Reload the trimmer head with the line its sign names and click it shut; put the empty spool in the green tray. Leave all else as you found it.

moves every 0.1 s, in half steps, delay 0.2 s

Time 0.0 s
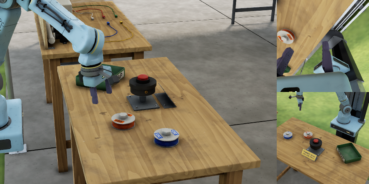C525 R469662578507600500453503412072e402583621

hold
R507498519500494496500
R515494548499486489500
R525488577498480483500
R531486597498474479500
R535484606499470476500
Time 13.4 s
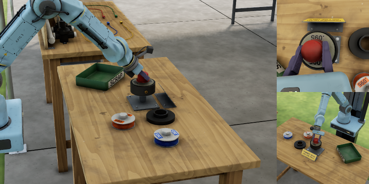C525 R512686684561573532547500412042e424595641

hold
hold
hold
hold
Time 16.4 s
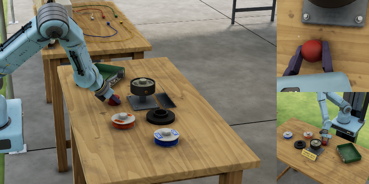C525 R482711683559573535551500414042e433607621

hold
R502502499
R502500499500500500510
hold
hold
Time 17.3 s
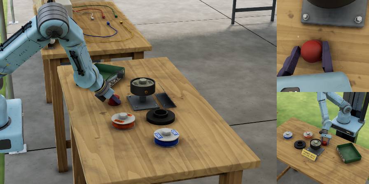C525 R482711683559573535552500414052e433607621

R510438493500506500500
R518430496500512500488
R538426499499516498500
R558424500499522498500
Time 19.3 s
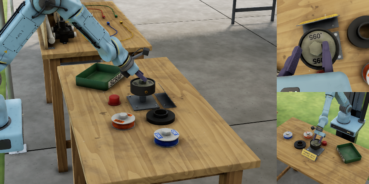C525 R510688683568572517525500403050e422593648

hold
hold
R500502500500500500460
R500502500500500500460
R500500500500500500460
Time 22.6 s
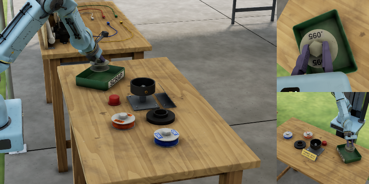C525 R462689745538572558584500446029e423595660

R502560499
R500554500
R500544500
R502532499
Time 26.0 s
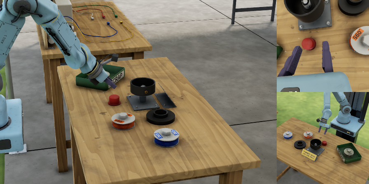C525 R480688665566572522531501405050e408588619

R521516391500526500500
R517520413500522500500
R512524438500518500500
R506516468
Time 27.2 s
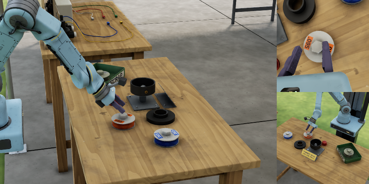C525 R489699633569573502503500400050e412595605

R501520506
R500510504
hold
hold
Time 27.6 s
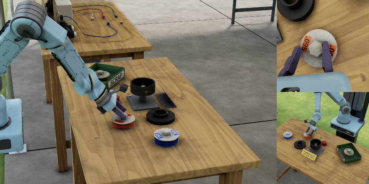C525 R490705635569573502503500400050e417601602

R500500500500500500460
R500500500500500500460
R500500500500500500460
R500500500500500500460
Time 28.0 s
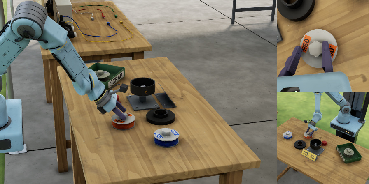C525 R490705635569573502503500400045e418602602

hold
hold
R500496500
R500474500500498500500
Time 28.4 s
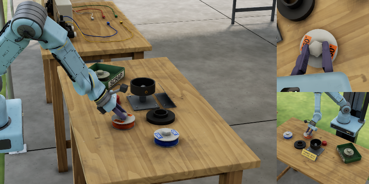C525 R490705635569573502503500400029e418602602

R500448504
R504422516499494498500
R511408530500490500500
R518412549500490500500
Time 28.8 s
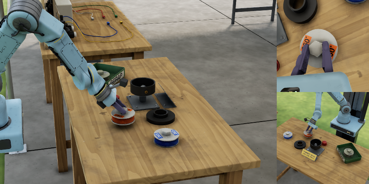C525 R490697635569573503504500400029e414597605

R527422567500490500500
R533442584500490500500
R537458591500490500500e506486589
R539474595500490500500e518500572
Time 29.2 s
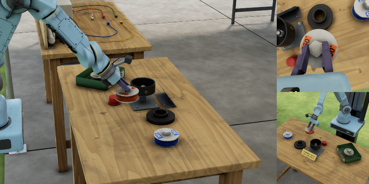C525 R495680647568573508512500401029e405585622

R539486595499492498500e527510554
R538498597500492500500e539520541
R538508597500490500500
R531516580500490500500
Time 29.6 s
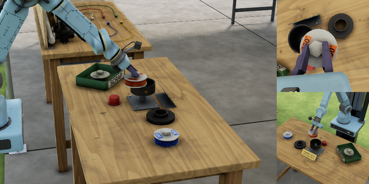C525 R503675668568572513518500402029e409584638

R522520558
R513512530
R504504509500498500500
R500500500
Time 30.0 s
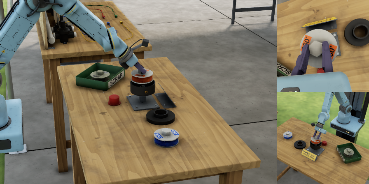C525 R509679683567573516524500403029e418590644

hold
hold
R499508498
R499518498
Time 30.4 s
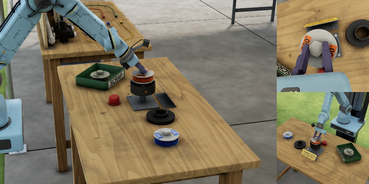C525 R509679684567573517524500403029e419591645

R500526500
R500528500
R500528500
R499528498
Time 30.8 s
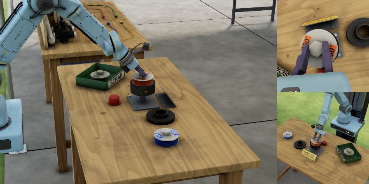C525 R509683684567573517525500403029e421592644

R500528500
R500528500
R500518500
hold
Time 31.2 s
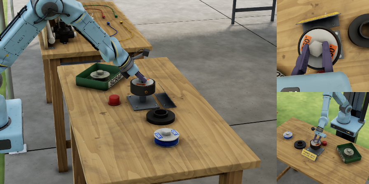C525 R509689684567573517525500403029e425596641

hold
R500502500
R500500500500500500510
R500500500500500500509
hold
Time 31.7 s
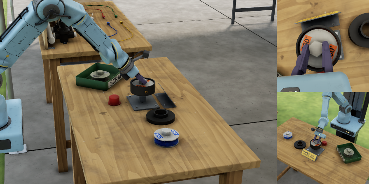C525 R509690683567573517525500403029e426597640

hold
R500496500500500500524
R500478496
R496460493500498500500
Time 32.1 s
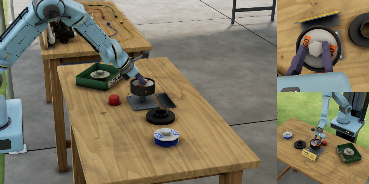C525 R509690684567573517525500403038e426597640

R471464492500492500500
R445484492500486500500
R425508488500482500500
R413528488498480501500
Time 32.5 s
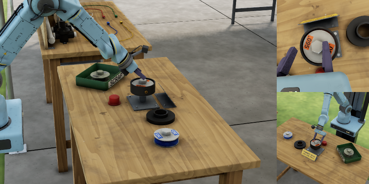C525 R507684682566573519527500404062e421592641

R410546489498478501500
R416558493500478500500
R441560494503480501500
R467554496501484502500
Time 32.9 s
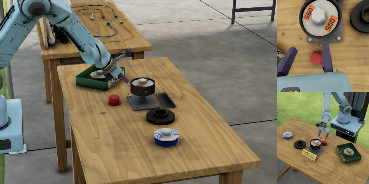C525 R489689680563573527541499409062e418592626

R485536501
R494514501500498500500
hold
hold
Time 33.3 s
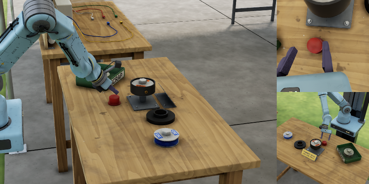C525 R480700679559573535551500414062e423601615

R513518507
R521534514
R515544513
R502542508
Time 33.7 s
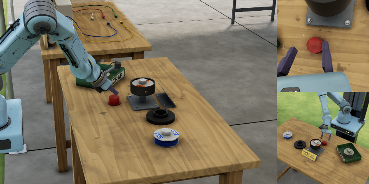C525 R480701680559573535551500414062e425602614

R496534506
R496522506
R497508504500498500500
hold
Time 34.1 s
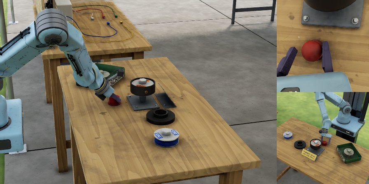C525 R482710682559573535551500414062e433611614

hold
R500500500500500500460
R500500500500500500460
R500500500500500500460
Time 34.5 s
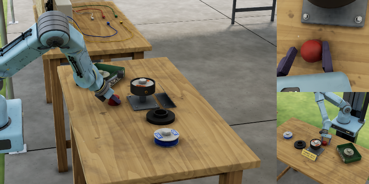C525 R482711683559573536552500414062e434612614

R500500500500500500460
R500500500500500500460
R500500500500500500490
R500496500500500500490
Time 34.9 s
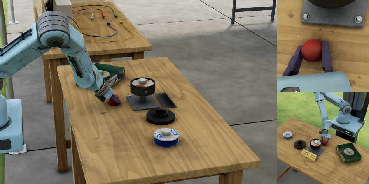C525 R482711683559573536552500414042e434612614

R500478500500502500490
R500454500
R503428501
R512412501500502500500
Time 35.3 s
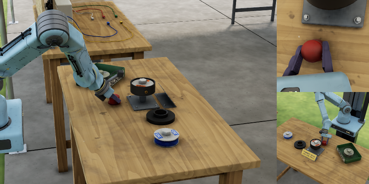C525 R482709683559573535551500414042e433610614

R523406502
R537410502500504500500
R555424502
R573442503500504500500
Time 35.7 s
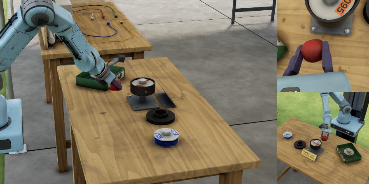C525 R484692683559573534550500414042e419595621

R589468503
R591492503500502500500
R575514503500502500500
R552522501499502498500
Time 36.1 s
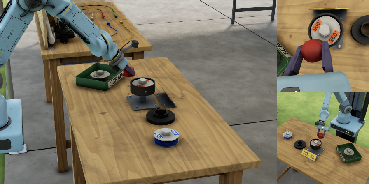C525 R500679683560573533548500412042e414588638

R526516498
hold
hold
hold
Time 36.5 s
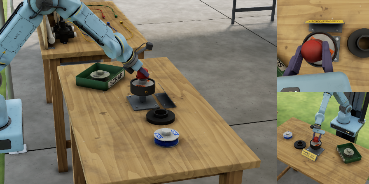C525 R512682683561573532547500412042e421593644

R500512500
R497520499501500502500
R499522498
R499520498
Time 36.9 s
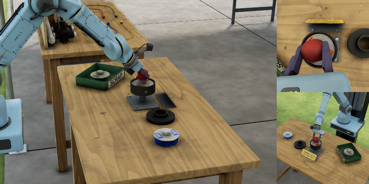C525 R512684683561573532547500412042e422594643

R500522500
R500526500
R500532500
R503534501498500501500
